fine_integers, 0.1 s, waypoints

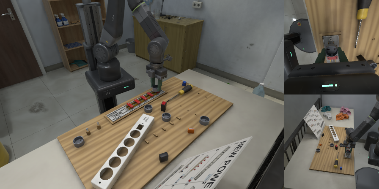R 387 143 64, -1 0 -100, 99 17 -1, 40. Base. Camera 1012 -306 556, -71 41 -58, 52 86 -3
38714,14273,6425,-20227,-23987,58,3975,0,0,0

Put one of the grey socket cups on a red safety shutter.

38639,14231,5929,-20266,-23972,97,35,6,21,2
